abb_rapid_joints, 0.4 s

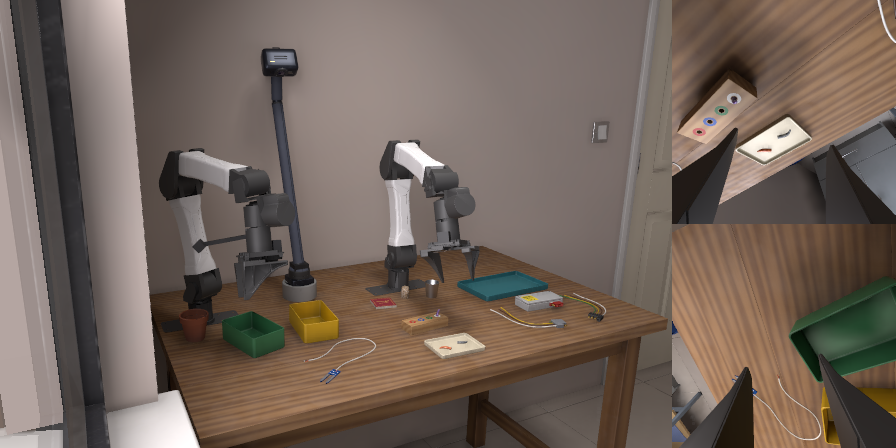R joints 27 -15 112 70 98 -60, 296 -248 152, 25 -3 -97, -97 6 -25, 57. L joints 5 -10 114 55 87 -46, 347 299 125, 36 -8 -93, 74 63 23, 75. Camera 1452 -561 608, -88 41 -24, 42 91 0
T_ROB_R: MoveAbsJ [27.2,-14.6,112.0,70.2,97.9,-60.1], vmax, fine, tool0;
T_ROB_R: g_MoveTo 57.0;
T_ROB_L: MoveAbsJ [5.0,-10.2,114.0,55.0,87.5,-45.8], vmax, fine, tool0;
T_ROB_L: g_MoveTo 75.0;

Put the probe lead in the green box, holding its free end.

T_ROB_R: MoveAbsJ [26.6,0.0,101.9,69.5,95.2,-31.4], vmax, fine, tool0;
T_ROB_R: g_MoveTo 47.0;
